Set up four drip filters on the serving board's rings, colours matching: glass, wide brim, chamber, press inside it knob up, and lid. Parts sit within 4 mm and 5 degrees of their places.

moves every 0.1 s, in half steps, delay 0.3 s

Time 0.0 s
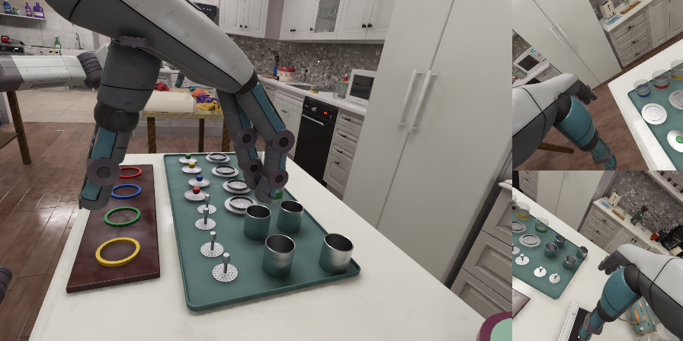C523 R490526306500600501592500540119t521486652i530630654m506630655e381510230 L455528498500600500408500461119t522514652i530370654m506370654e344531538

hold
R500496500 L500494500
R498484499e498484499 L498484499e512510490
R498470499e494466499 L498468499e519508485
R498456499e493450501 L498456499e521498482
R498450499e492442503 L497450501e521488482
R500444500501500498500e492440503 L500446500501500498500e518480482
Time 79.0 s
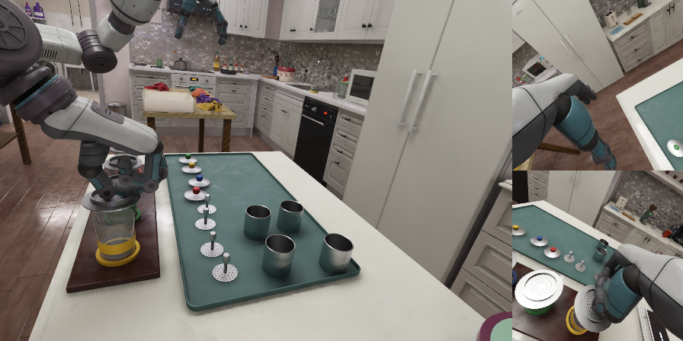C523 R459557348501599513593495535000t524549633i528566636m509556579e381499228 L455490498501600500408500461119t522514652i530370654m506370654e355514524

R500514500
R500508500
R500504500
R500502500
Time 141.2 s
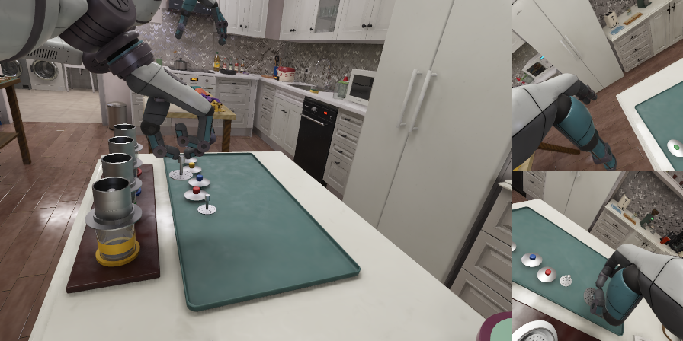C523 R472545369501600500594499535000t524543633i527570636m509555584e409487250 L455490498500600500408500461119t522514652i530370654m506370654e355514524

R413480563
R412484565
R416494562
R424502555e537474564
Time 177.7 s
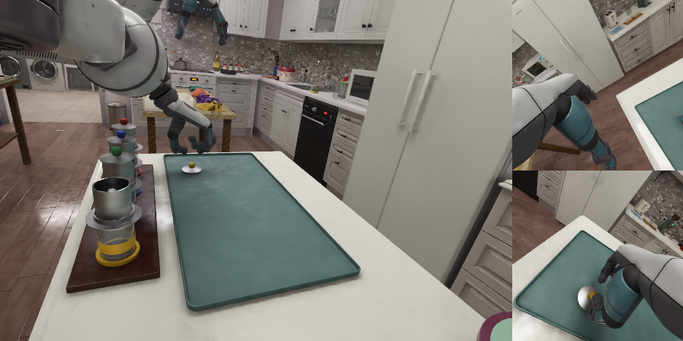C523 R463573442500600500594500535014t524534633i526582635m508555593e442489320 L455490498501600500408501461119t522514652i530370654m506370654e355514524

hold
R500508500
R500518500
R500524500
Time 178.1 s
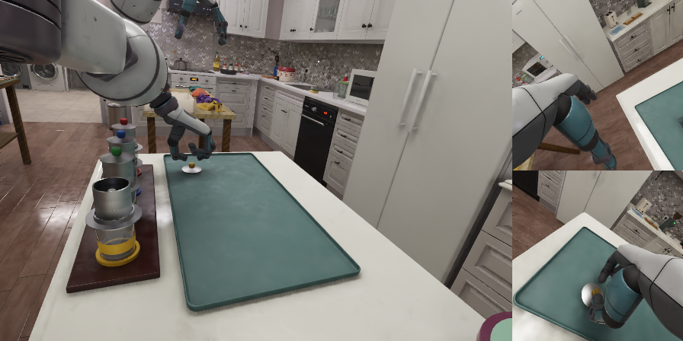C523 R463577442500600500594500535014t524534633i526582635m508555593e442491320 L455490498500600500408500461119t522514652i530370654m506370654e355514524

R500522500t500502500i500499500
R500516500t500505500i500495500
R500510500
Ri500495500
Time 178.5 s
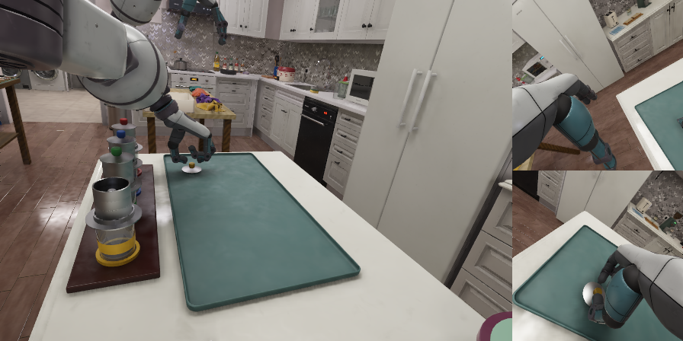C523 R463579442500600500594500535014t524534633i526582635m508555593e442493320 L455490498500600500408500461119t522514652i530370654m506370654e355514524

Ri501495500
Rt500501500i501495500
Rt500501500i501495500
Rt500499500i499500500
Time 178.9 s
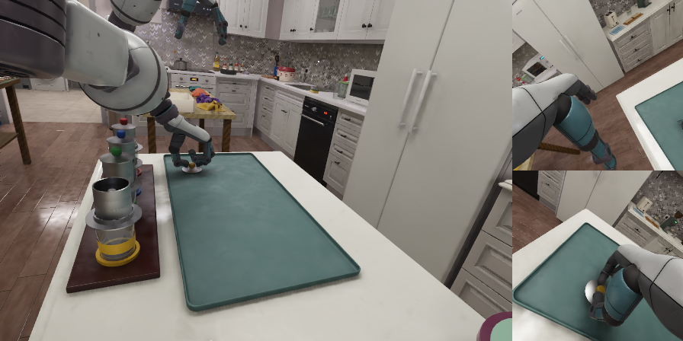C523 R463582442500600500594500535007t524539633i526577635m508555593e443495320 L455490498500600500408500461119t522514652i530370654m506370654e355514524

Rt500501499i500499499m500500499
Rt500502499i500499499m500499496
Rt500504499i500497499
R500498500m500500496
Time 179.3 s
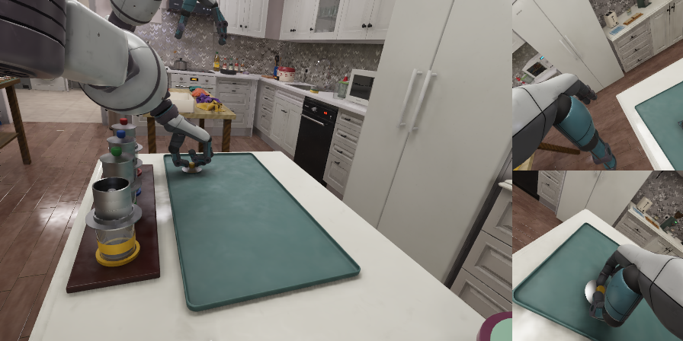C523 R463582442500600500594500535004t524539633i527573636m508555593e443495320 L455490498500600500408500461119t522514652i530370654m506370654e355514524

R499486497i501497499m500500496
R499472493i501496498m500500496
R497454467m500500496e493472465
R494444438m500500496e487462435
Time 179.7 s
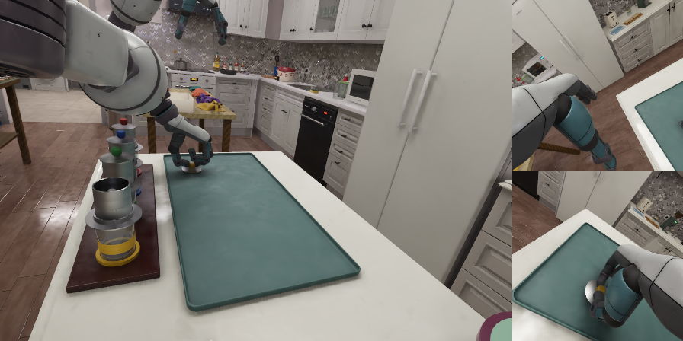C523 R463582442500600500594500535003t524540633i527573635m508554589e443495320 L455490498500600500408500461119t522514652i530370654m506370654e355514524

R491436417e480458413
R491436410t501503499m500501497
R490440407t501504499i501495498
R491440408m500501498
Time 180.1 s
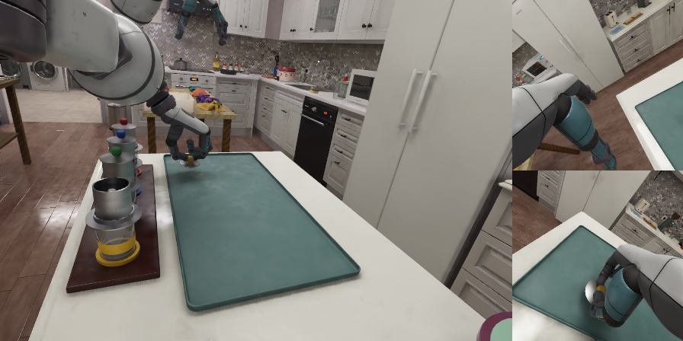C523 R462574435500600500594500535003t524540633i527573635m509554584e441490313 L455490498500600500408500461119t522514652i530370654m506370654e355514524

R491440408m500501498e461474401
R491440405e453474404
R491442405e449478404
R490444402
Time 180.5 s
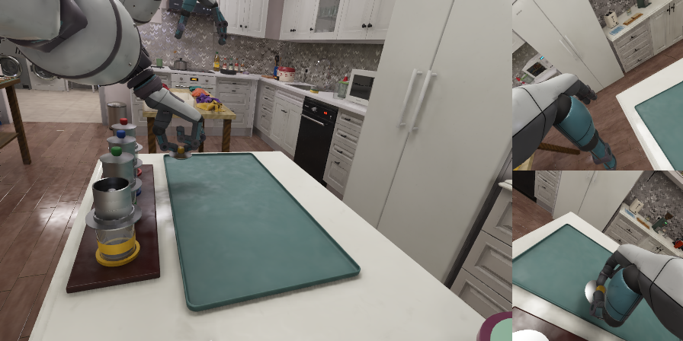C523 R460561417500600501594499535003t524540633i527573636m509555581e435484292 L455490498501600500408500461119t522514652i530370654m506370654e355514524

R490448402497500501500
R492446401
R491450401e431506408
R490454398e423508409
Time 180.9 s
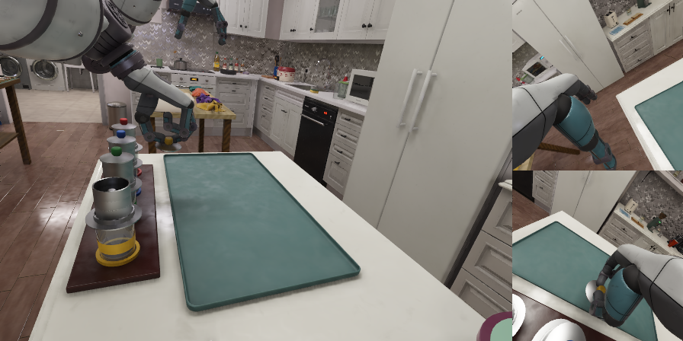C523 R458549397500600501594500535003t524541633i527572636m509556579e425481272 L455490498500600500408500461119t522514652i530370654m506370654e355514524

R490456398
R489466395
R490476393
R492492394
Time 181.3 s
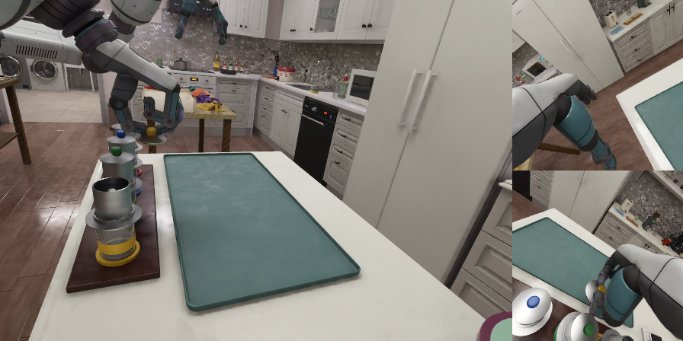C523 R456538377501600500593499536003t524541633i527572636m509556579e410482252 L455490498501600500408501461119t522514652i530370654m506370654e355513524

R491522408
R493546431
R495554461
R498542486
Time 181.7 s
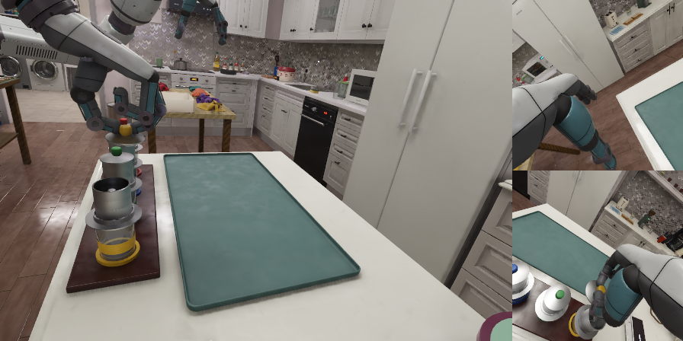C523 R454534355500600500593500536003t524541633i527572636m509556579e392490235 L455490498501600500408500461119t522514652i530370654m506370654e355514524

R501524498
hold
hold
hold
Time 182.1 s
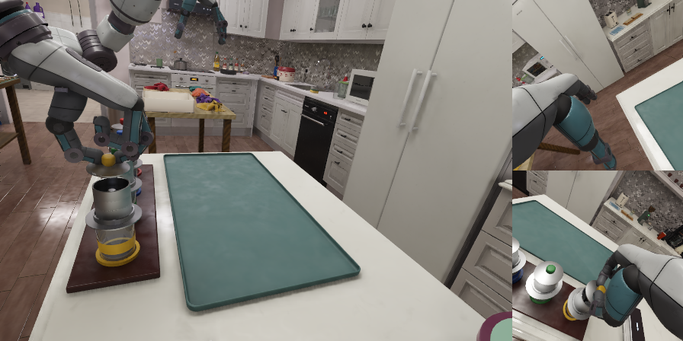C523 R452543345500600500593500536003t524541633i527572636m509556579e383496229 L455490498501600500408500461119t522514652i530370654m506370654e355514524

R497502501500500496500
R498504504497500492500
R496506503498500490500
R499506502498500490500
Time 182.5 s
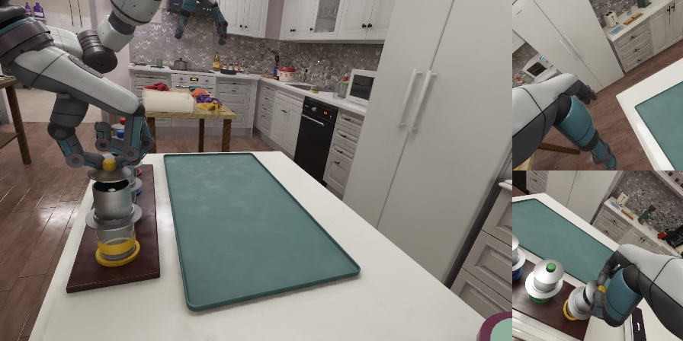C523 R453544345500600500593500535003t524541633i527572636m509556579e383496229 L455490498500600500408500461119t522514652i530370654m506370654e355514524

R498512499
R500516500
R500516500
R500510500
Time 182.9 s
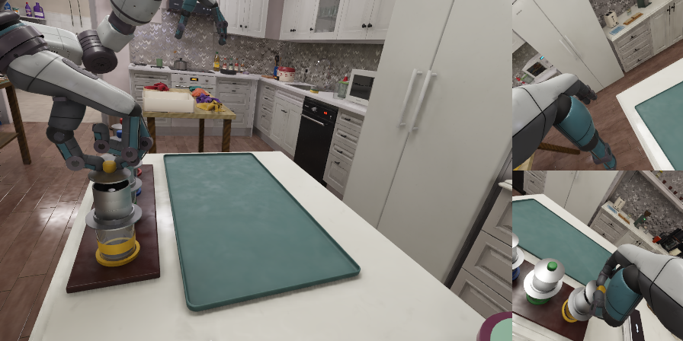C523 R452545346506600499593495535003t524541633i527572636m509556579e382497228 L455490498500600500408500461119t522514652i530370654m506370654e355514524

R500504500
hold
R500500500
hold
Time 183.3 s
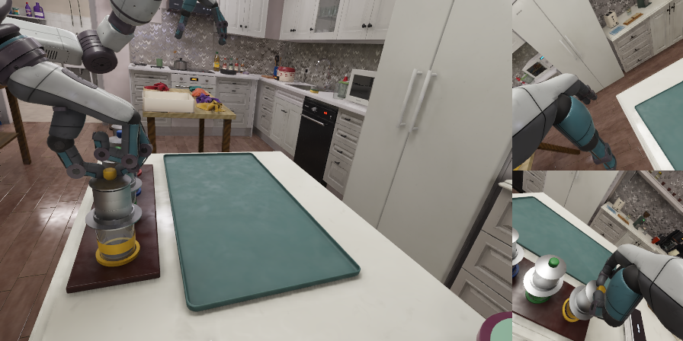C523 R452548345507600499593494536003t524541633i527572636m509556579e382497228 L455490498500600500408500461119t522514652i530370654m506370654e355514524

Rt500502499i500497498
R500502500t500501500i500499500
R500504500t500499500i500501500
hold
Rt500499500i500501500
R500498500t500499500i500501500
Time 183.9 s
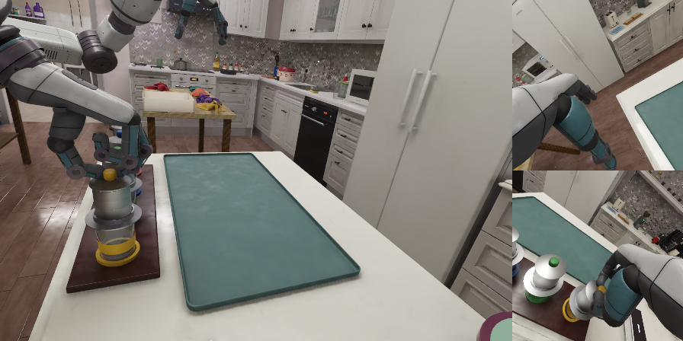C523 R452548345507600499593494536003t524540633i527572636m509556579e382497228 L455490498500600500408500461119t522514652i530370654m506370654e355514524

R500496500t500496500i500503500
R500492500t500495500i499507500m500499504
R500484500t500496500m500500507
R500466500t500499500m500500507
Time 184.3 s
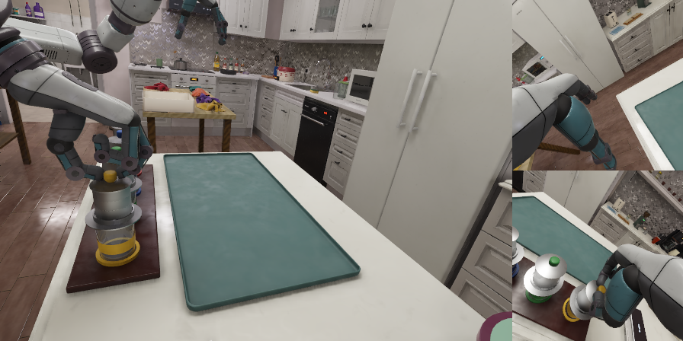C523 R452548345507600499593494536005t524539633i527574636m509556579e382498228 L455490498500600500408500461119t522514652i530370654m506370654e355514524

R502446501t500501500i499501499m500500507
R502420501m500499506
R500400500t500499500i500502499m500499506
R500392500t500495500i499505500
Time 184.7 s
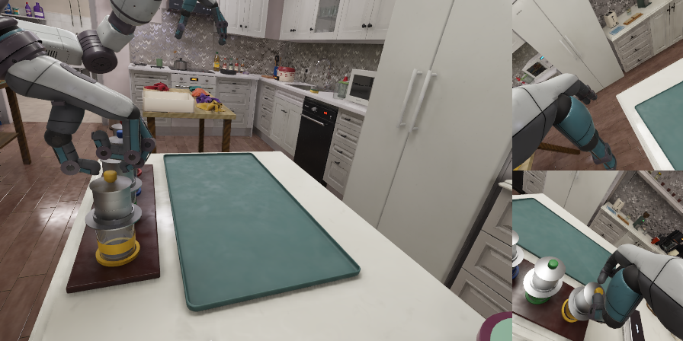C523 R452545345507600499593494536013t524535633i526580636m509556585e382497228 L455490498500600500408500461119t522514652i530370654m506370654e355514524

R500400500t500491501i499508500e517470511 Le500500500
R502422501t500490500i498510500
R502446501t500491502i499508502
R500474500
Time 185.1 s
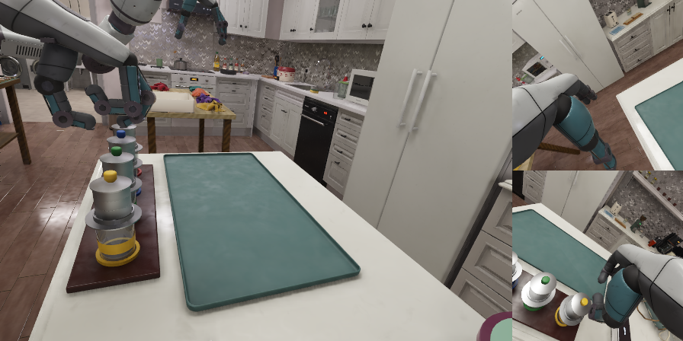C523 R452526345507600499593494536013t524535633i526582635m509554592e384494230 L455490498500600500408500461119t522514652i530370654m506370654e355514524

hold
Ri500501500
R500500500
hold
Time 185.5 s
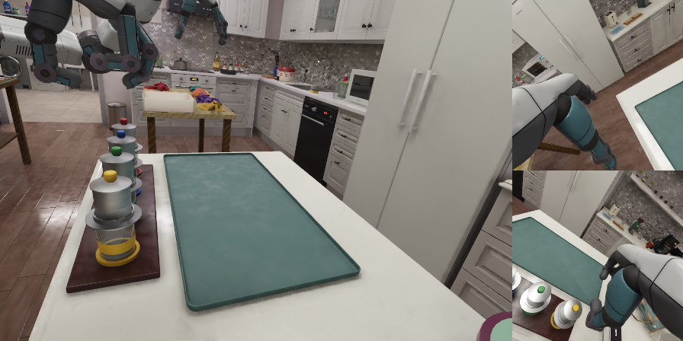C523 R452514346507600499593494536030t524524635i524593637m509554593e386490231 L455490498500600500408500461119t522514652i530370654m506370654e355514524

hold
hold
hold
hold
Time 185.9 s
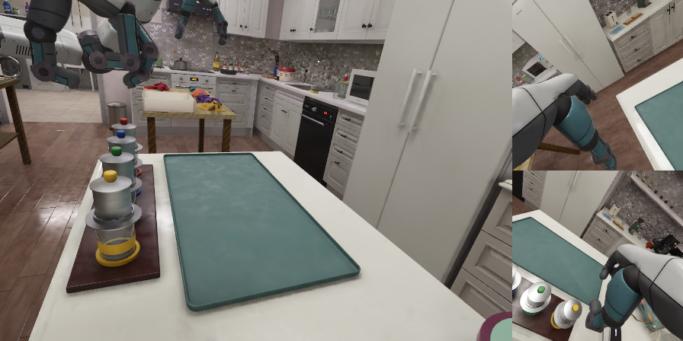C523 R452514346507600499593494536031t524523635i524593637m509554593e386490231 L455490498500600500408500461119t522514652i530370654m506370654e355514524

hold
hold
hold
hold
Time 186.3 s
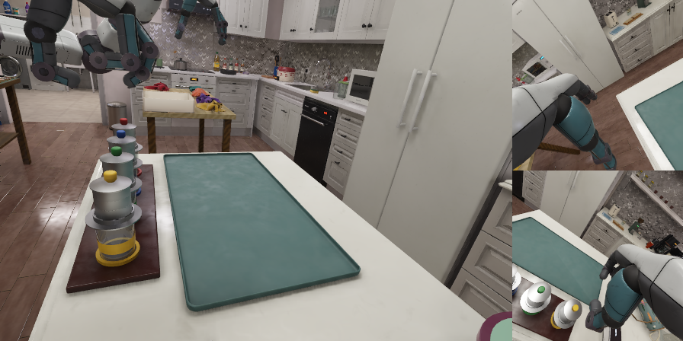C523 R452514346507600499593494536031t524523635i524594637m509554593e386490231 L455490498500600500408500461119t522514652i530370654m506370654e355514524

done
